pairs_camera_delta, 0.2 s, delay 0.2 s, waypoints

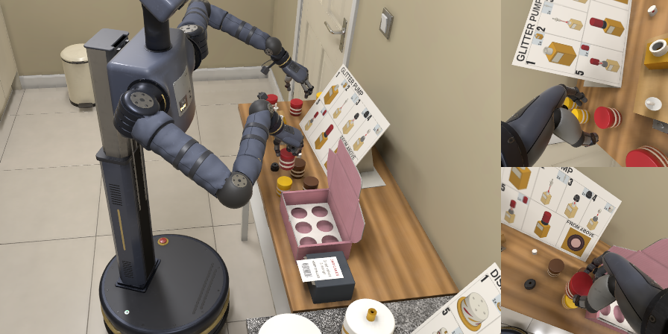R 123 -47 1720, -5 68 73, 99 -4 11, 29, tips 15 16 124, 14 76 125, 7 45 63, -10 42 56, -22 42 51. L 193 -307 2136, 13 56 82, -86 -34 37, 66, tips 15 -6 125, 24 -87 125, 6 -87 125, -10 -40 66, -21 -39 60. Base. Camera 1187, 4 -78 -62

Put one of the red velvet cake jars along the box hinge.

R: position x=+14 y=+28 z=-39 rotation rx=-0.7 ry=+7.3 rz=+5.9 grip=-15 thumb thumb_x=+3 thumb_y=+32 thumb_z=-9 index index_x=+5 index_y=-31 index_z=-9 middle middle_x=+0 middle_y=+0 middle_z=+0 ring ring_x=+0 ring_y=-1 ring_z=+1 little little_x=+0 little_y=+0 little_z=+0 | L: position x=+0 y=+0 z=+0 thumb thumb_x=+0 thumb_y=+0 thumb_z=-1 index index_x=+0 index_y=+0 index_z=+0 middle middle_x=+0 middle_y=-1 middle_z=-1 ring ring_x=+0 ring_y=+0 ring_z=+0 little little_x=+0 little_y=+0 little_z=+0 | base forward=+0 left=+0 turn_left=+0.0
